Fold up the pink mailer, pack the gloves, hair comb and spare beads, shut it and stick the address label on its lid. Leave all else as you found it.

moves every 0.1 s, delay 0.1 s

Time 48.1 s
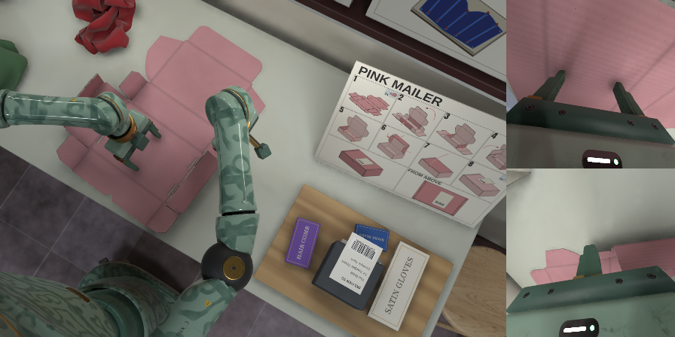C576 R490758331504600497449500414000e486707260 L430781333518598489551500586089e348716335

R486529496501508501500
R486539497501507501500
R491537501501503501500
R493524504501501502500
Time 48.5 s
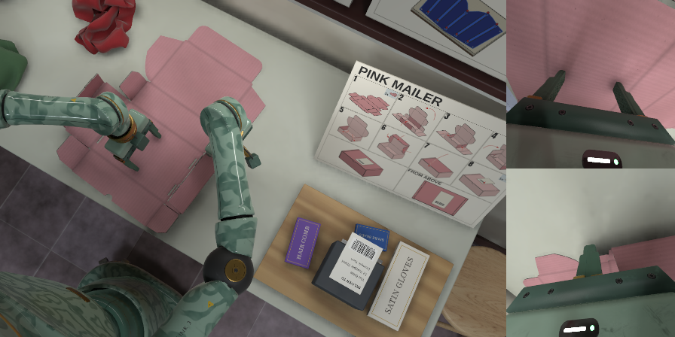C576 R485770330503600498442500419000e487713259 L430781333518598489551500586089e348716335

R491508506502500503500
R491498506
R492495505
R490492507
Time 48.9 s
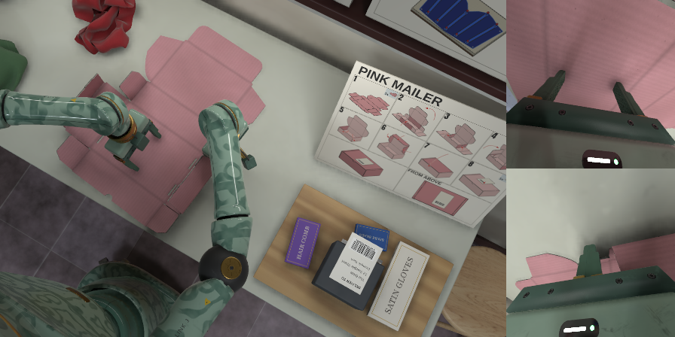C576 R482773332500600500441500419000e484716260 L430781333518598490551500586089e348716335

R486490510
R483490512
R482493513501500501500
R480499514503500504500
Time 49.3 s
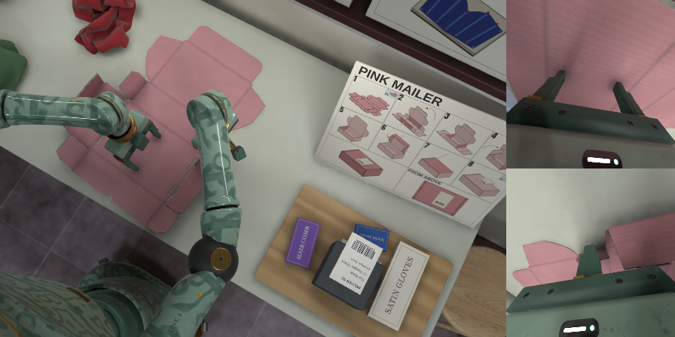C576 R476769336500600500442500419000e480713264 L430781333518598489551500586089e348716335

R479505516504500506500
R478511516505500507500
R477516516506500508500
R480519514506500507500
